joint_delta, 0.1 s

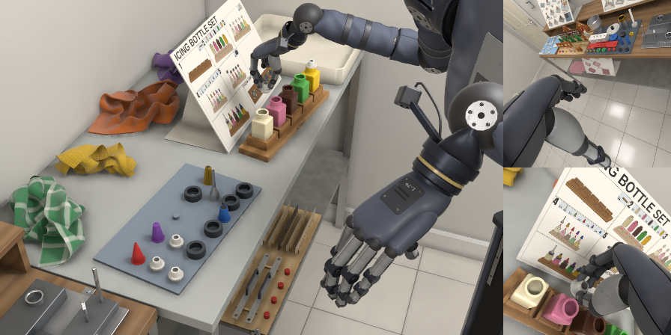R joints -39 26 60 110 36 -67 19, 204 -656 166, 0 0 -100, 58 -81 0, 10, tips 15 32 124, 24 58 125, 6 57 125, -10 43 56, -22 42 51. L joints 79 53 -58 124 63 -97 61, 498 201 437, 0 0 -100, -100 0 0, 96, tips 15 12 123, 21 -106 124, 4 -106 125, -13 -107 122, -28 -104 102. Torso joints 888. Camera 856 610 997, -34 -71 -62, -90 44 0

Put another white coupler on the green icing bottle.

R449487570474574522436490t501511497i498493498m500496498r500499500l500500500 L500500500500500500500500
